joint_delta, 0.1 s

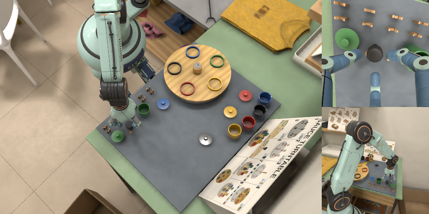R joints 39 14 116 10 43 -118, 311 -260 85, 0 1 -100, 31 95 0, 45, tips 0 -32 146, 25 15 146, -26 15 146. Torso joints 172. Base. Camera 797 -463 1171, -36 27 -89, 71 70 -7

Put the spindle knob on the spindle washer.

R500500501498496502502t500501500i502501500m499501500
